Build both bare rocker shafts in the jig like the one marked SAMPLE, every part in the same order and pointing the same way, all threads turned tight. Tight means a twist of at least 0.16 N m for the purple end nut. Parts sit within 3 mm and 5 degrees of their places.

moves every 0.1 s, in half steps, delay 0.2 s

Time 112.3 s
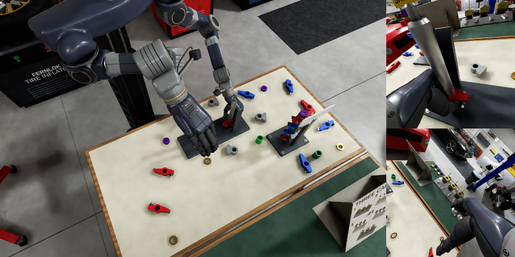C560 R501644330500600500574500433096t515488623i521606624m504606625r487607622l472604602e476645399 L542760411481592465412500547018t516477624i516432625m506455563r489457556l478459551e513704519

hold
Rm500499500
Ri498500500m500485500r500492501l500499501
Ri496500500m500453485r500462496l502480507
Ri495500500m501446465r502438471l505448498
Rm502461454r503449450l507439471
Ri498500500m502484466r503477452l505461452
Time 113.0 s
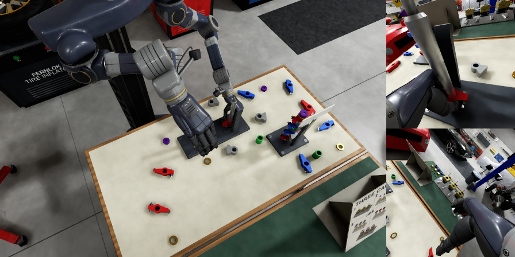C560 R501644330500600500574500433092t515488623i519605624m504583623r487591623l472598605e476645399 L542761411481592465412500547018t516477624i516432625m506455563r489457556l478459551e513704519

Rl502488465
Rr500500492l500501484
Rr500500498l501500497
R498504499500502500500t500508501i500492501l500501497 Lt500491498i501508498
R498510499500508500500t500512501i500489501 Lt499500500i500501500
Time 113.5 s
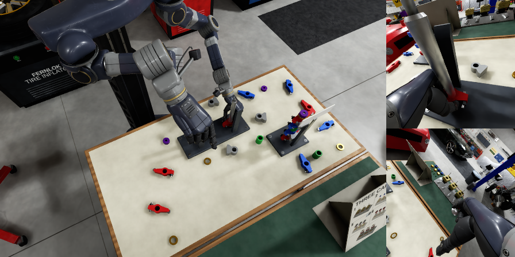C560 R501644330500600500574500433072t515488623i515605624m506543575r490540567l479538562e476645399 L542761411481592465412500547018t516477624i516432625m506455563r489457556l478459551e513704519

R501522498497518501500t500513500i500487500 L498492499t500502500i500499500
R502536496496528503500t500511497i500486491 L497482501t500503500i500498500
R507552494498540504500t500511491i500486484 L499470502t500503500i500497500
R509566491499550502500t501512484i501489485 L502462501500502500500t500507500i500492500m500501503r500501502l500501501
R510578487498554499500t500509486i500497492 L507462503503506499500i500491500m500500506r500500504l501503503
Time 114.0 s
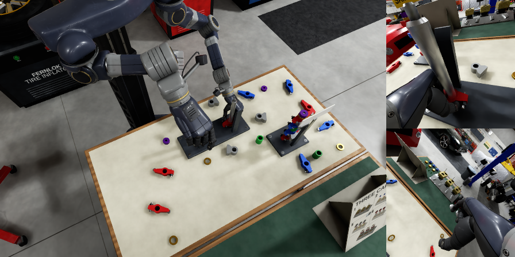C560 R502650329498600499562500421044t515505622i515584620m506543575r490540566l478539560e477654402 L542758411481592465412500547022t516480624i516430625m506455563r489457556l478459551e514703519

R513586482499556497500t499504492i500498497e493562514 L516468508506510496500t499504500i499494500m500500506r500501504l501502505
R513590477502556496500t499501500i500499499m500500499 L526472510507518494500m500500506
R512592475502554492500t500507499i501492498m500500497r500500498l501500498 L536474513511524492500m500501505r501503504l500500502
R513594468501550485500t500502499i500498499m500500499r499500500l501500500 L543474512511528492500i500499500m500501504r500502505l500500502
R514598462500544480500t501505498i501495499m500500498r500500498l500500498 L543480503511530492500e562408481
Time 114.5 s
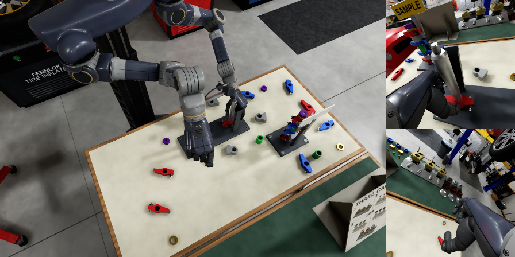C560 R506673325499600500515500401029t515516608i516576607m506543574r490540566l478539560e475672405 L547750414481594471417500556033t515486625i515421625m506456571r490458561l479461556e525690521

R513600458499538475500t500497499i499504501m500500502r500500501l500500501 L539486492508530493500m500500501r500500502l501500502e557414469
R512602455495534469500t500497500 L533492482504528495500
R512602452492530465500t500497500 L530496479501526498500l500500502
R511602450488526464500e472556498 L528498478500526500500
R509600449488522461500 L528498478497524501500
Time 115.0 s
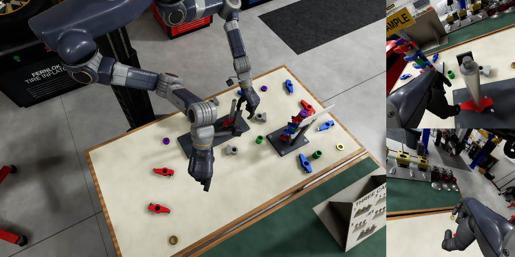C560 R512701313521598495478500403027t516518607i516576607m506543574r490540566l479539559e469687403 L558746413480597484435499576033t515486625i515420625m506457574r490460566l479461558e538670513

R506600450486516460500 L525498479496522505500
R504598449484512459500 L522502482496524509500
R505596447481510456500 L524504482493526514500
R503594446480506457500 L521506483490526515500
R499594446481502460500e461538475 L519508487490526515500
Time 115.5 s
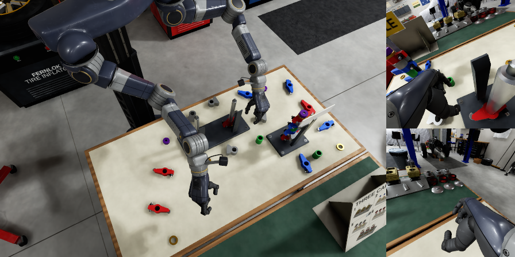C560 R516728299552582478462500408028t516517607i516576607m506543575r490540566l479539560e458703401 L566747407472595487454499589033t515486625i515420625m506457574r490460566l478461559e539678505

R494582453486498465500 L515506492493524514500
R487566463489494473500 L510504494496518514500
R485548471491492482500 L506502496498512510500
R484534477494492488500 L503500499497508505500
R480526477496490494500 L500500500
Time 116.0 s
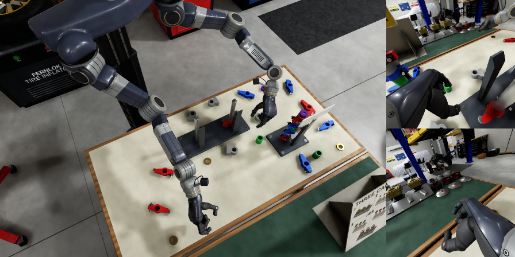C560 R516748286574560469461500408028t516517606i516576607m506543575r490540566l479539560e450710395 L570748404457589488472500596033t515486625i515420625m506457574r490460566l478461559e539684494

R475526477499486497500 L498498499500502500500
R471526477500484500500
R467526480501482503500
R465522481502478505500e424516440
R460518486502474510500e430506442
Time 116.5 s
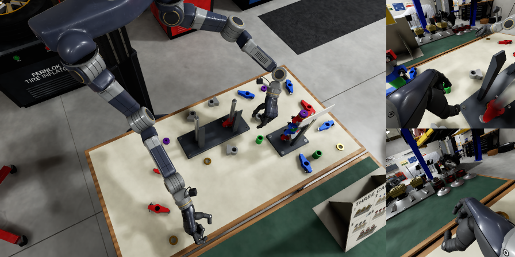C560 R510757279580555478473500404028t516517606i516576607m506543575r490540566l479539560e433718381 L571748404454588488476500597033t515486625i515420625m506457574r490460566l478461559e540685490

R457514488503472512500e441498448
R459508489503472517500e453492454
R458502491502472519500e462490460
R453498491499470521500
R449498491498466523500
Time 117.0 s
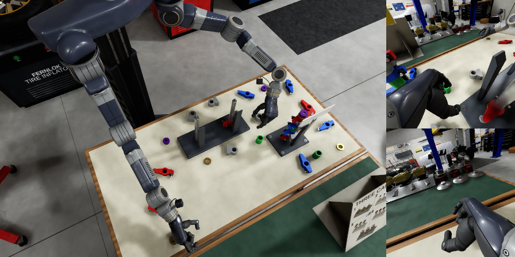C560 R499763276575566498497500400028t516517606i516576607m506543575r490540566l479539560e418718368 L571749404454588489476500597033t515486625i515420625m506457574r490460566l478461559e540685491

R446500492496464527500
R446504492494464526500
R448506493492464525500
R452508493493468523500
R461510495493474519500
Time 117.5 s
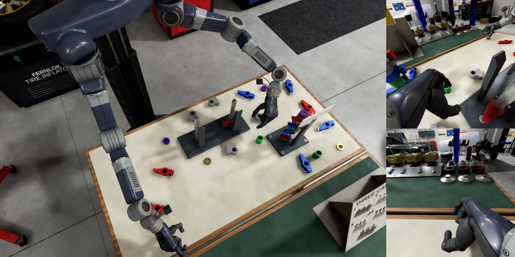C560 R485764274556581517529500404028t516517606i516576607m506543575r490540566l479539560e412714359 L571748404454588489476500597033t515486625i515420625m506457574r490460566l478461559e540685491

R470510497494480513500
R482512500496488509500
R491508500
R496504503
R499500502500500500500
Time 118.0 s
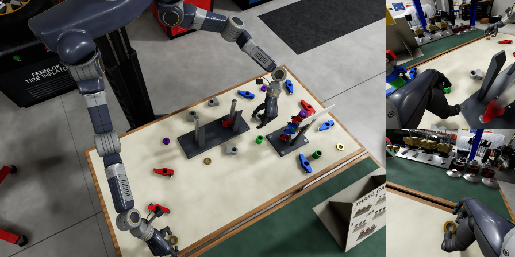C560 R476768273541589521546500411028t516517606i516576607m506543575r490540566l479539560e411711355 L571748404454588489476500597033t515486625i515420625m506457574r490460566l478461559e540685491

hold
hold
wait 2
R496496503 L498500504
R496496505 L500500504
hold
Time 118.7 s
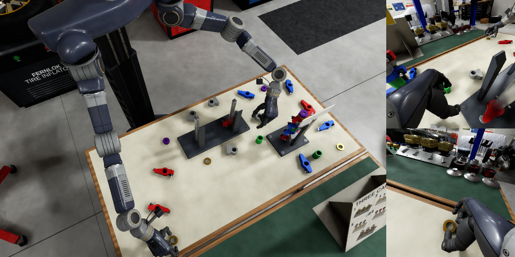C560 R476768273540589521547500412028t516517606i516576607m506543575r490540566l479539560e411710355 L571749404454588489476500597033t515486625i515420625m506457574r490460566l478461559e540685491

R499498502
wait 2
R499510502 L497498501
R501522503
R501522503
R499516502
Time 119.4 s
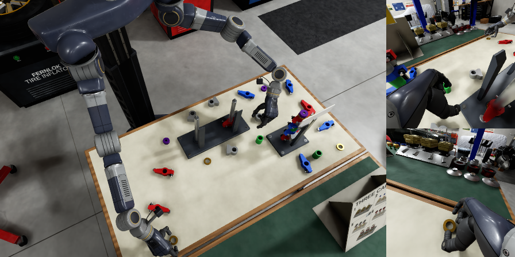C560 R476770273540589521547500412028t516517606i516576607m506543575r490540566l479539560e412710355 L571749404454588489476500597033t515486625i515420625m506457574r490460566l478461559e540685491

R499512502
R499510502
hold
hold
hold
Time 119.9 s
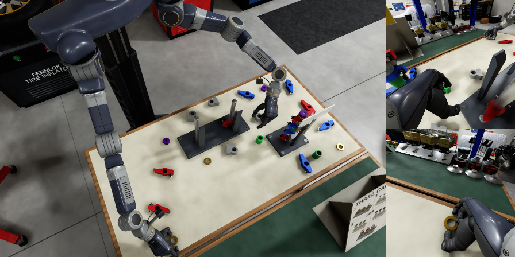C560 R476774273540589521547500412028t516517606i516576607m506543575r490540566l479539560e413709354 L571748404454588489476500597033t515486625i515420625m506457574r490460566l478461559e540685491

Rt500503500i500497500
Rt500505500i500495500
hold
Rt500504500i500495500
Ri501495500
Ri501495500
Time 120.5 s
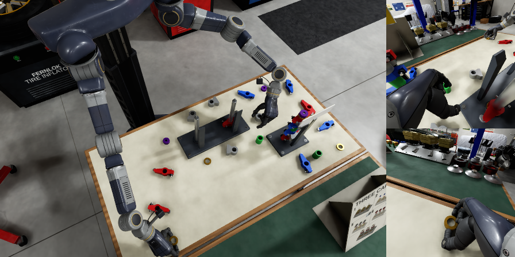C560 R476774273540589521547500412022t517521606i517572607m506543575r490540566l479539560e413709354 L571749404454588489476500597033t515486625i515420625m506457574r490460566l478461559e540685491

Rt499498500i500499500
Rt499501499i500498499m500500498r500500498l500500499
Rt499503499i500497498m500500497r500500497l501500497
Rm500500497r500500497
Rt500504500i501495499m500500497r500500497l501500497
Rm500500497r500500497
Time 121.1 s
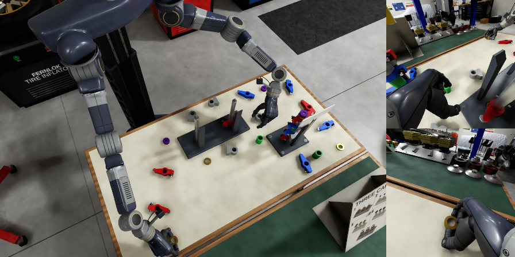C560 R476774273540589522547500412019t517522606i517569607m506544572r490540563l479539557e413709354 L571749404454588489476500597033t515486625i515420625m506457574r490460566l478461559e540685491

Rm500500497r500500497l500500498
Rm500500497r500500497l500500498
hold
Rm500500497r500501497l500501498
hold
R498494504m500500497l500501498
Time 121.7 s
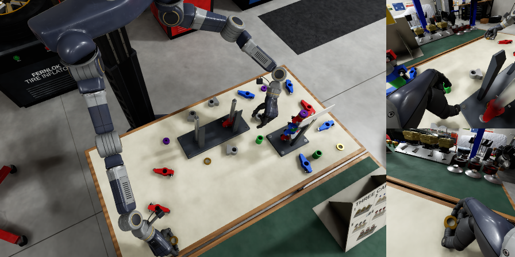C560 R476774273540589521547500412019t518523607i517569608m506544567r490540559l479539554e413709354 L571749404454588489476500597033t515486625i515420625m506457574r490460566l478461559e540685491

R498484504
R497470501498500499500t499502499i500496499m500501498r499502499l500501499
R498464504t499501499i500497499m500501501r499501501l500500501
R501464512m500500503r500500502l500500502
R507466519r500500503
